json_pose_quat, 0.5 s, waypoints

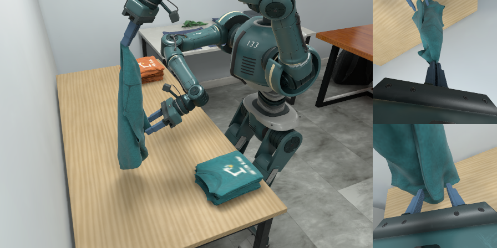R 532 90 1013, 85 -16 -50, -18 -98 0, 55. L 575 103 1332, 50 -15 -85, 61 76 23, 2. Base. Camera 707 940 1619, -29 -77 -57, -94 35 0
{"right": {"position": [0.532, 0.090, 1.013], "rotation": [0.047, 0.864, -0.077, 0.495], "gripper": 0.055}, "left": {"position": [0.575, 0.103, 1.332], "rotation": [0.270, 0.345, 0.898, 0.022], "gripper": 0.002}, "base": [0.000, 0.000, 0.000]}

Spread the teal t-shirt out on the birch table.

{"right": {"position": [0.532, 0.091, 1.013], "rotation": [0.047, 0.864, -0.077, 0.496], "gripper": 0.010}, "left": {"rotation": [0.271, 0.345, 0.898, 0.022], "gripper": 0.000}}
